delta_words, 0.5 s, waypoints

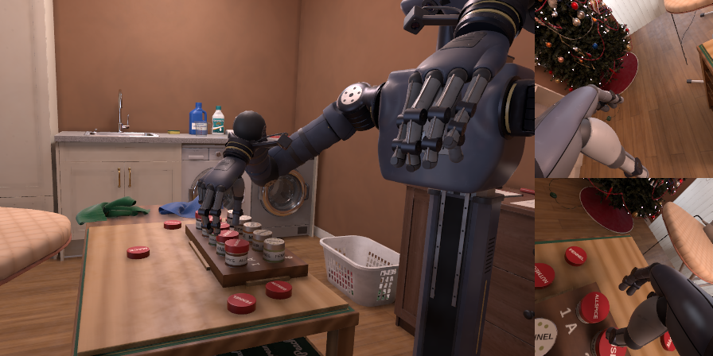R -78 219 765, 1 100 0, -52 0 -85, 59, tips 15 10 124, 24 83 125, 6 84 126, -10 41 66, -22 39 59. L 182 33 421, 0 100 0, 76 0 65, 96, tips 15 12 123, 21 -106 124, 4 -106 125, -13 -107 122, -28 -104 102. Base. Camera 334, 1 16 99, 100 -4 0

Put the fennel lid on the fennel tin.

R right 42 down 40 near 126 tipleft 1 close 1t500500500i500500500m500501500r500500500l500500500 L right 0 tipaway 0 B500500500
